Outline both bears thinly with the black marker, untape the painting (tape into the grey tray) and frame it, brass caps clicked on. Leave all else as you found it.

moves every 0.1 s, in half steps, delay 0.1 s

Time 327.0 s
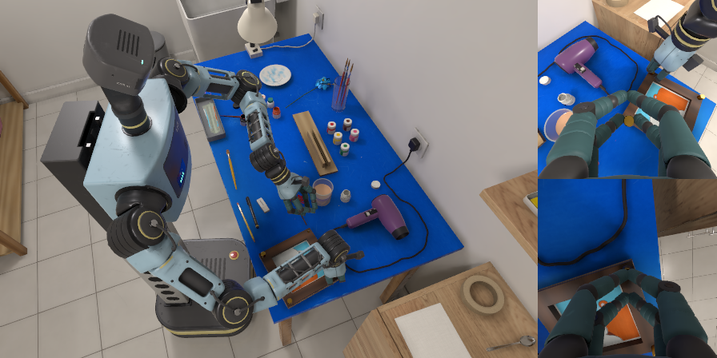C555 R536782353510599502517500401000t519495631i519507632m481508631r481496631e464718314 L518748393557574466448500414000t518506631i519493631m481488631r481516631e469708486

R498504500i500484492m500485493r500515492
R498510500t500510495i500483491m500484492r500516491
R498516500t500511495i500481490m500483491r500518490
R498522500t500511494i500480489m500481490r500519489
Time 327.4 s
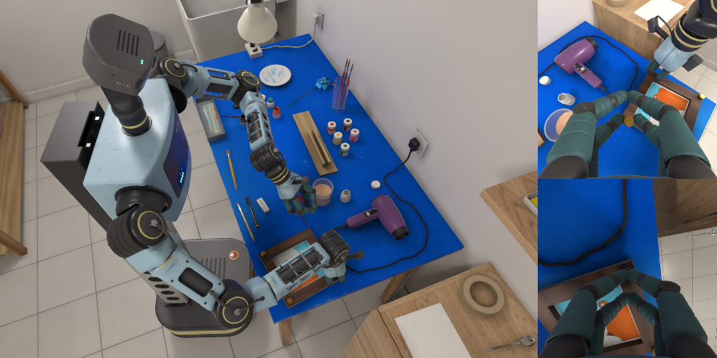C555 R536782353511599502517500401000t519496630i519507632m481507631r481497631e464718314 L518747393557574466448500414000t518506631i519493631m481488631r481516631e469708486

R498524500t500512494i500479488m500480489r500520488
R498526500i500477488m500479489r500521488
R496528500t500512494i500477487m500478488r500522487
Rt500513494i500475486m500477487r500523486
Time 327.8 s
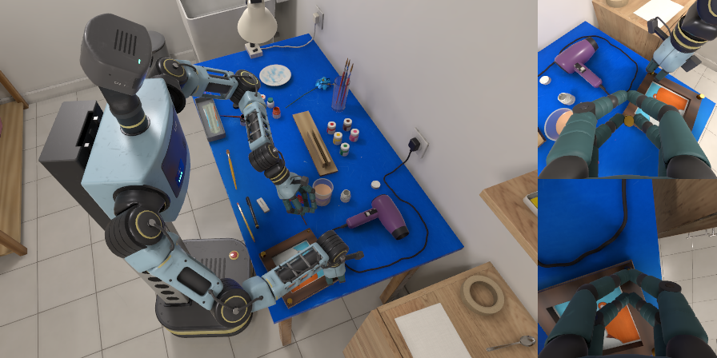C555 R536782353512599502517500401000t518497629i519507631m481507631r481497631e464718314 L517747393557574465448500414000t518506631i519493631m481488631r481516631e469708486

R496528500t500514493i500474485m500476486r500524485
R496530500i500473484m500475485r500525484
Rt500515492i500472483m500474484r500526483
Rt500516492i500471482m500473483r500527482
R496532500t500516491i500470481m500472482r500528480
Rt500517490i500469480m500471481r500529479
R498532500500500506500i500468479
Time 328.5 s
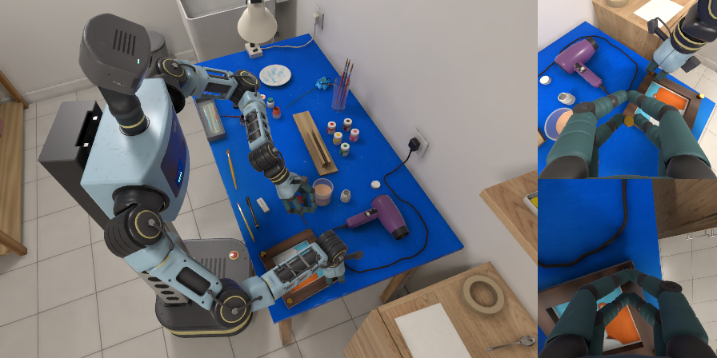C555 R536783353513599502516500401000t518498629i519507631m481507631r481497631e464718314 L517747393558574465448500414000t518506631i519493631m481488631r481516631e469708486

Rr500530479
Ri500468480
hold
R496528500i500469480r500529479 L506508498
R496512498500498502500t500507496i500479488m500481488r500518488 L506536500
R494492498502496498500t500489502i500502498m500503498r500494498 L508568500
R490466496504494490500t500476502i500519500m500519500r500477500 L506590502500498502500
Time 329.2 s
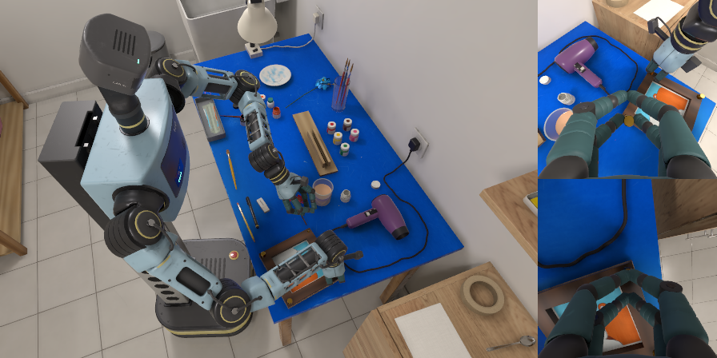C555 R536783353513599502517500401000t518497628i519507630m481507631r481496631e463718313 L518750393557574466448500414000t518506631i519493631m481488631r481516631e467710486

R482440491507490482500t500476503i500521501m500521501r500476501 L502594502e482526489
R471426483507486474500t500482501 L496586504
R459428472509482470500t500493500 L496576504
R453436466512480466500t500498500 L500566504
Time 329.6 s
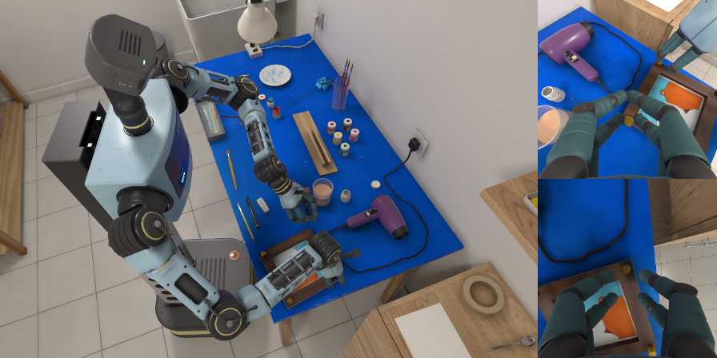C555 R534774351524597506522501403037t518472631i519526631m481526631r481474631e456717302 L519765393557575466449500414000t518506631i519493631m481488631r481516631e464714484

R450442462512478464500 L500556502
R450446462512478464500 L500536502
R450450462512478466500 L498518500
R453454466509480468500
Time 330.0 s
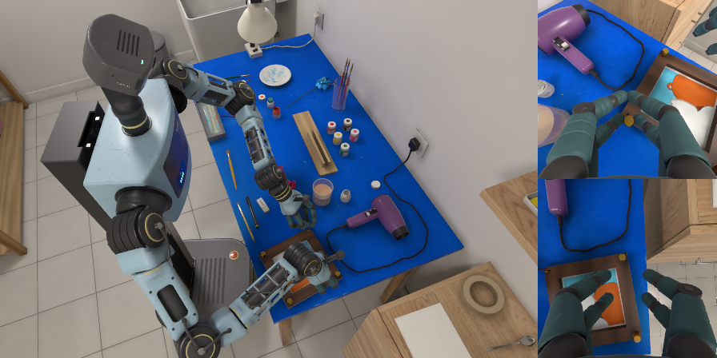C555 R526764345541590516534501406040t518472631i519528631m481528631r481472631e442711287 L519774393557575466449500414000t518506631i519493631m481488631r481516631e463717483

R459460472509482472500
R473472485 L498500502
hold
R494494500
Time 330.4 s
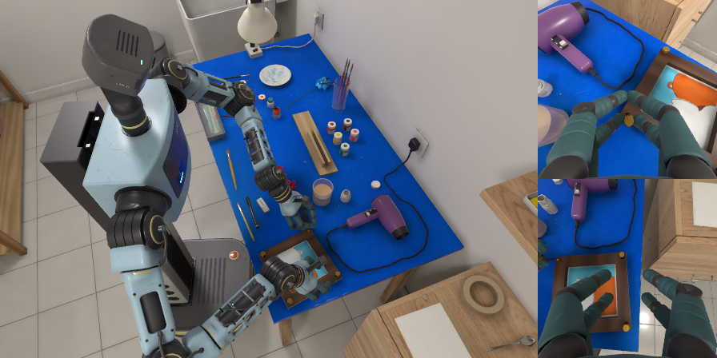C555 R521758341551582524542500409040t518472631i519528631m481528631r481472631e434703279 L519774393557575466449500414000t518506631i519493631m481488631r481516631e463717483

hold
hold
hold
hold
hold
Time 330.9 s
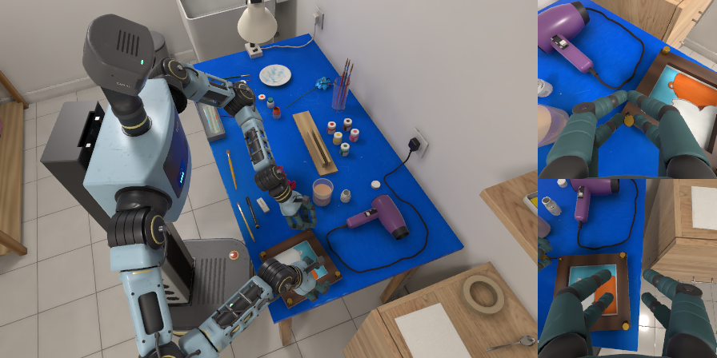C555 R520758341551582524543500410040t518472631i519528631m481528631r481472631e434703279 L519774393557575466449500414000t518506631i519493631m481488631r481516631e463717483

hold
L508508496
L516518491500500502500
L518526491
L514526493e511502480
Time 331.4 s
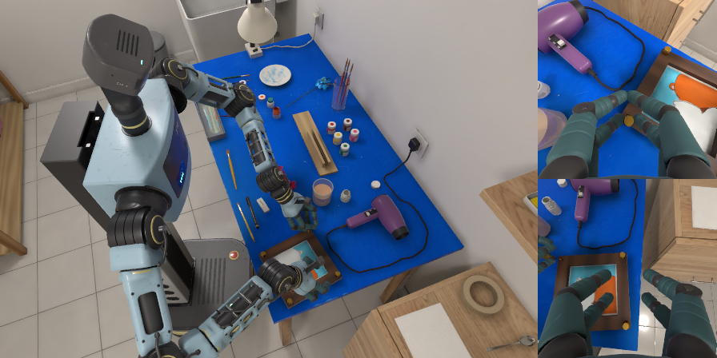C555 R520758341551582524543500410040t518472631i519528631m481528631r481472631e434703279 L521777392557575466449499414000t518506631i519493631m481488631r481516631e463717480

Re504494498 L506518496
L502510500
hold
L498500502
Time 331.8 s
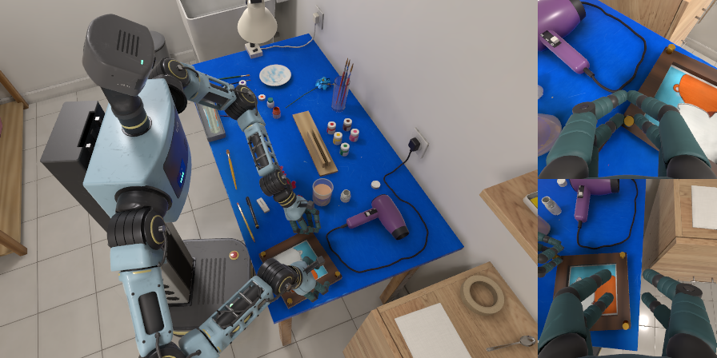C555 R520758341551582524543500410040t518472631i519528631m481528631r481472631e434702278 L522779392556575466449499414000t518506631i519493631m481488631r481516631e464717479

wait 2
L498500502
L498504502
L498508502
L498508500
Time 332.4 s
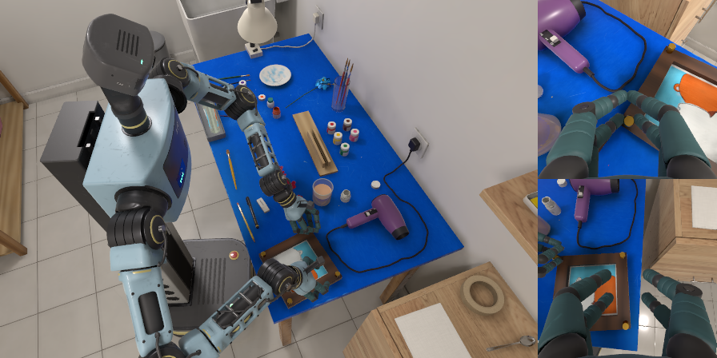C555 R520758341551582524543500410040t518472631i519528631m481528631r481472631e434702278 L522780392556575466449499414000t518506631i519493631m481488631r481516631e464717479

L498508502
L498508502
L498510502
L498510502
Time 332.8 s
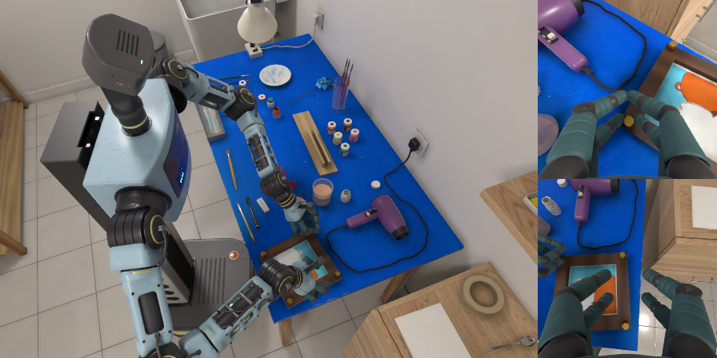C555 R520758341551582524543500410040t518472631i519528631m481528631r481472631e434702278 L522781392556575466449499414000t518506631i519493631m481488631r481516631e464718478

L498508502
L498506502
L498504502
L498504502
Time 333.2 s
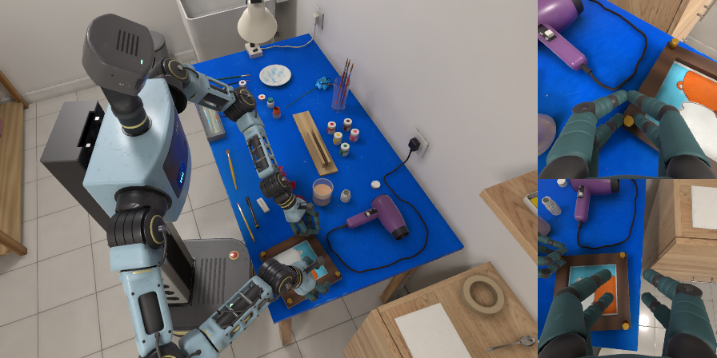C555 R520758341551582524543500410040t518472631i519528631m481528631r481472631e434702278 L522783392556575466449499414000t518506631i519493631m481488631r481516631e463719478

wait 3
L498500502t500500499i500502499m500504498
L498498502t500505500i500496500m500499499r500499500
Lt500511500i500490500m500494500r500502500
L500496502502498502500t500512500i500488500m500492500r500503500
